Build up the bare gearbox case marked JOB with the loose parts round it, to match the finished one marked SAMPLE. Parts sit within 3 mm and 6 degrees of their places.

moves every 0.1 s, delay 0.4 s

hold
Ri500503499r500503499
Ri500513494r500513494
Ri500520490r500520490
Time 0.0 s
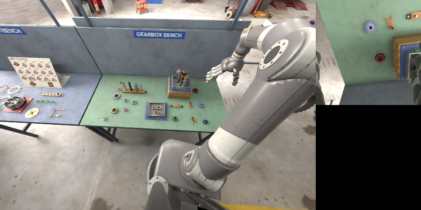C559 R611630379500600500403500525152t500408676i530590678m500590678r470590678e572531293 E514558

Ri500528482r500528482
Ri500522485r500522485
Ri500515489r500515489
Ri500507494r500507494
hold
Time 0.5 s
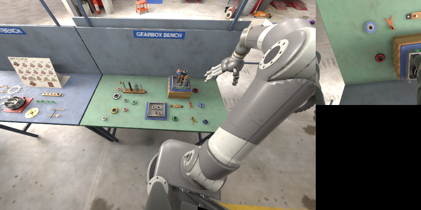C559 R611630379500600500403500525152t500408676i530609669m500590678r470609669e572531293 E514558

Rt500501500m500499500
R495501497t500509500m500491500
R488502493t500512500m500488500
R476503487501499500500t500511500m500489500
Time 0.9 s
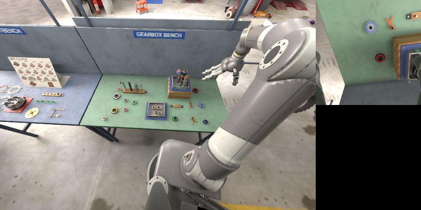C559 R611630379500600500403500525152t500407676i530622659m500590678r470622659e572531293 E514558

R464504481502499499500t500509499m500490499
R456505477503499499500t500508499m500497499
R454506476502498500500t500507499m500496499
R454506476502498500500t500498501m500495501
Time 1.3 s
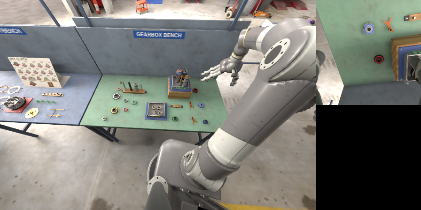C559 R605631376500600501403500525137t500418676i530621660m500578679r470621660e569529289 E514558

R454506476502498500500t500506503i500501499m500479502r500501499
R454506475502499500500t500502500i500504496m500499500r500504496
R454506475502499500500t500506500i500503497m500494500r500503497
R455507475502498500500t500501498i500505496m500509498r500505496
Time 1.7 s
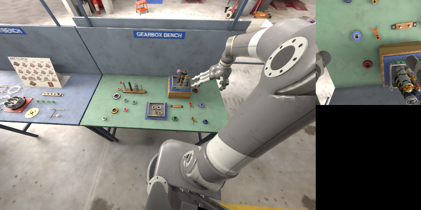C559 R585634366501600505403500523124t500425676i530621660m500572678r470621660e559522277 E514558

R454507476502498500500i500503497m500506499r500503497
R454506476502498500500t500499499i500505496r500505496
R454506475
R455506475501499500500
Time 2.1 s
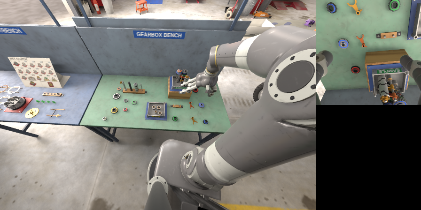C559 R565637355502600509402500521113t500428677i530620661m500564679r470620661e550518264 E514558

R455507476502498500500
R455507476502498501500
R456506476502498501500
R464505481
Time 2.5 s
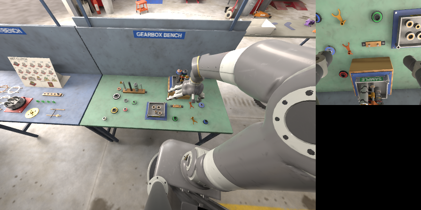C559 R545639344503599511402501519119t500428676i530625657m500570678r470625657e544517253 E514558

R474504487501499500500
R486502493
R495500497
hold
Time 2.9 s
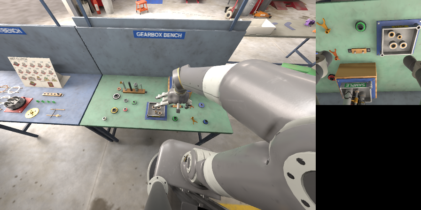C559 R526642335503599515401501516120t500428676i530625657m500570678r470625657e541518245 E514558

hold
hold
B500500504
B500500513
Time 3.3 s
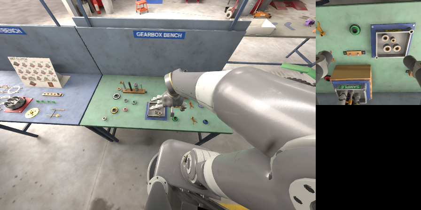C559 R522642333503599516401501516120t500428676i530625657m500570678r470625657e540518243 E514558

B500500526
B500500538
R499500500 B500500549
B500500558
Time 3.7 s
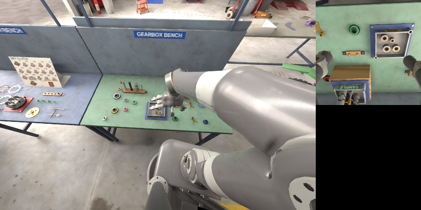C559 R522643333503599515401500516120t500428676i530625657m500570678r470625657e540518243 E514558

B500500566
B500500571
R499500499 B500500574
B500500575
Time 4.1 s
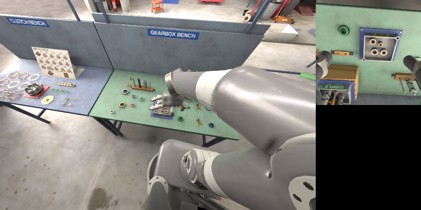C559 R522643333503599515401500516120t500428676i530625657m500570678r470625657e540518244 E514558

B500500574
B500500570
R501500500 B500500564
B500500556
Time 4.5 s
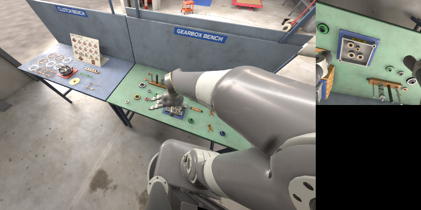C559 R522643333503599515401500516120t500428676i530625657m500570678r470625657e540518244 E514558

B500500547
B500500535
B500500523
R501500500 B500500511
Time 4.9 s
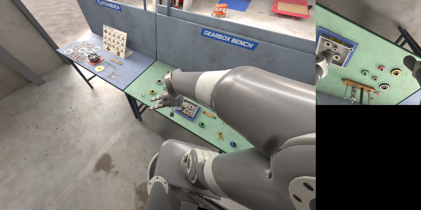C559 R522643333503599515401501516120t500428676i530625657m500570678r470625657e540518244 E514558

R502500501 B507500502
B521500499
R501501503 B536500499
B546500499
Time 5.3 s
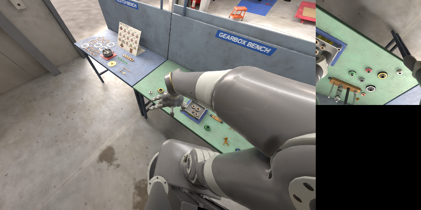C559 R522643333503599515401501516120t500428676i530625657m500570678r470625657e540518243 E514558

B547500499
B540500499
B527500499
B512500500
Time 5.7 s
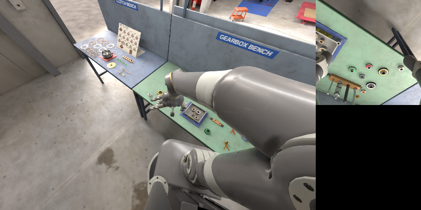C559 R522643333503599515401500516120t500428676i530625657m500570678r470625657e540518243 E514558

hold
hold
hold
hold
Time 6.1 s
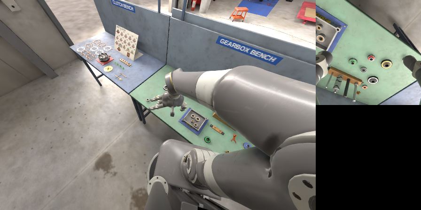C559 R522643332503599515401500516120t500428676i530625657m500570678r470625657e540518243 E514558

hold
hold
E497500
E479499
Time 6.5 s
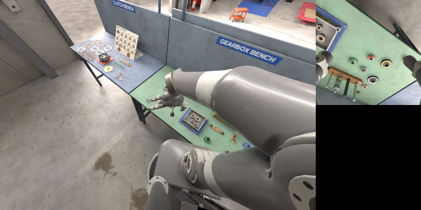C559 R522643333503599515401500516120t500428676i530625657m500570678r470625657e540518243 E514558

E449499
E417498
E398498
E398497
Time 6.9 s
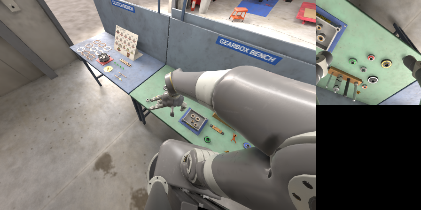C559 R520643333502599515401500513120t500428676i530625657m500570678r470625657e540518244 E513558

E419498
E451499
hold
hold
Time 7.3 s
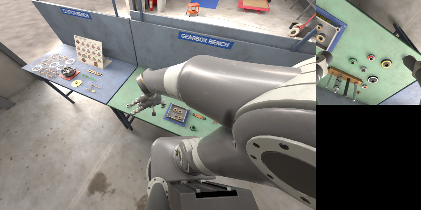C558 R480643333496599515403500475120t500428676i530625657m500570678r470625657e532518258 E491558

hold
hold
hold
hold
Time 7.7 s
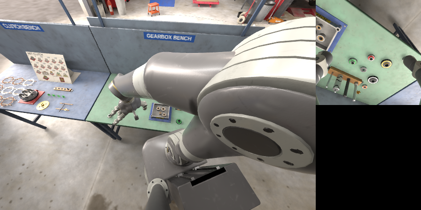C558 R463643327494599514409500459120t500428676i530625657m500570678r470625657e527518263 E481558

R507504503500509500500t500508500m500494500
R515507507499520500500t500514500m500488500
R521510511499528501500m500488500
R525513513499533501500m500488500
R527514513499536500500m500488500
R527514513499536500500t500503500m500488500
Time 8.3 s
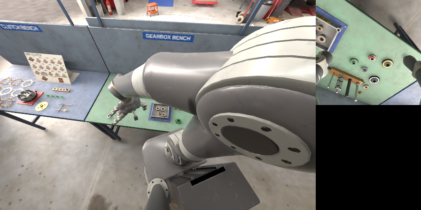C558 R465644328495599515405500468114t500431676i530625657m500568678r470625657e526518264 E481558

R526513514499536501500t500506500m500488500
R527513514499536501500t500508500m500488500
R528513513500536500500t500509500m500488500
R528514513500536501500t500511500m500488500
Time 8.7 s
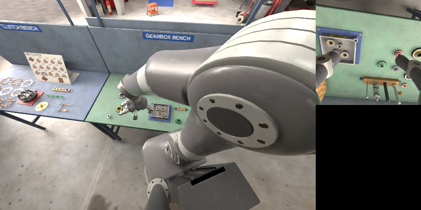C558 R476650334502599513402499519089t500440676i530625657m500552678r470625657e524518268 E481558

R527514513500536501500t500511500m500488500
R527514513500536501500t500512500m500490500
R527513514501536501500t500512500m500495500
R527513514501536501500t500512500m500496500
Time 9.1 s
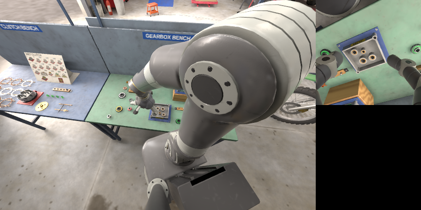C558 R488656340506599509427498569067t500448676i530625657m500538678r470625657e523518276 E481558

R527513513501536501500t500512500m500498500
R528513514501536500500t500505499i500498502m500490498r500498502
R527513514501536500500t500503500i500499500m500499500r500499500
R527514513502536501500t500506498i500499501m500494498r500499501
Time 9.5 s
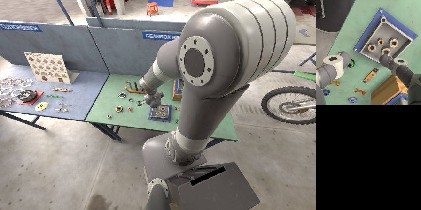C558 R500662346508600505475497597044t500461676i530625657m500528678r470625657e524519286 E481558

R527514513502536501500t500503500i500501499m500504501r500501499
R528513513502536500500
R528513514502536500500
R527513514502536500500
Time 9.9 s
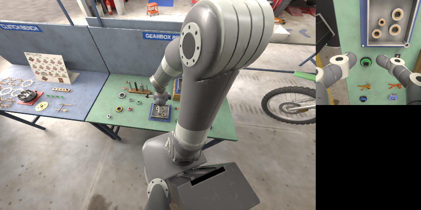C558 R512668351508600501531497595031t500469676i530623658m500523677r470623658e526521296 E481558

R527514513502536499500
R527514513502536499500e507509521
R527513513502536499500
R528513514502536499500
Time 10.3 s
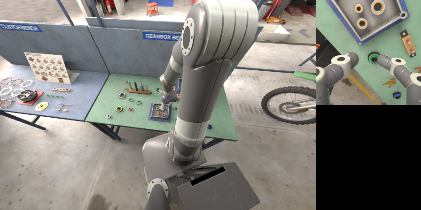C558 R525674357507600498577496563031t500472676i530625657m500526678r470625657e528524305 E481558

R527513513502535499500
R527514513501535499500
R527514514501536499500
R528513514501536498500
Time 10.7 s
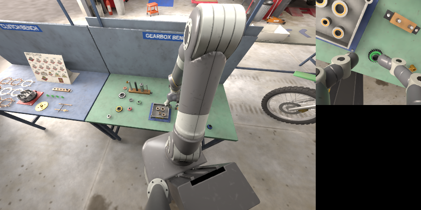C558 R537680363506600496599494512031t500472676i530625657m500526678r470625657e531528315 E481558

R527513513501536498500
R527515513501535498500
R526520513501533498500
R523525511501529498500e508521525
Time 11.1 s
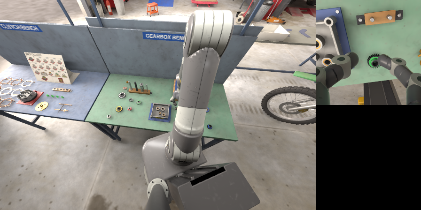C558 R549687369505600494590493458031t500472676i530625657m500526678r470625657e532534325 E481558

R514525507501519498500
R506520502501508499500
R501511500
hold
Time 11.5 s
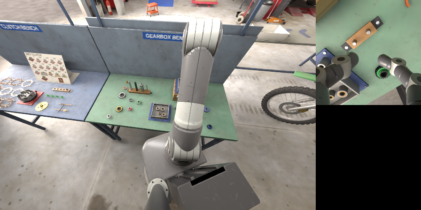C558 R561695375504600492556491418031t500472676i530625657m500526678r470625657e535542336 E481558

hold
hold
R501507500t500504500m500496500
R502514500t500505500m500495500
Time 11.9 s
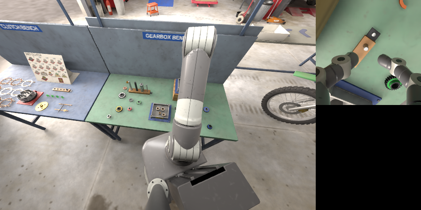C558 R563702376504600492545491411031t500472676i530625657m500526678r470625657e536546340 E481558

R502517500
R501517500t500505500m500495500
R501514500t500504500m500495500
R500510501t500504500m500495500
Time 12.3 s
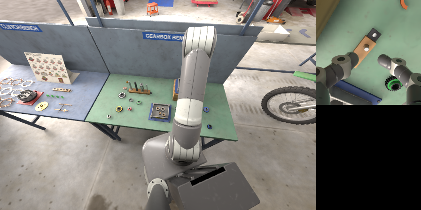C558 R564704376504600492545491411028t500473676i530625657m500524678r470625657e537548342 E481558

R500505500t500504500m500495500
Rt500504500m500495500
Rt500504500m500495500
Rt500504500m500495500
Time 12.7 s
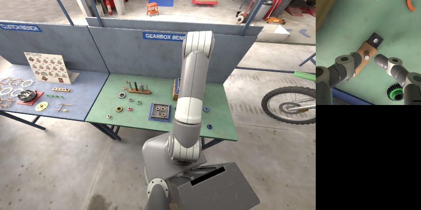C558 R564711376504600492546491411017t500478676i530625657m500518678r470625657e538553346 E481558

Rt500504500m500495500
Rt500502499i500499501m500496498r500499501
Rt500505498i500494505m500491496r500494505
Rt500508496i500493506m500487493r500493506
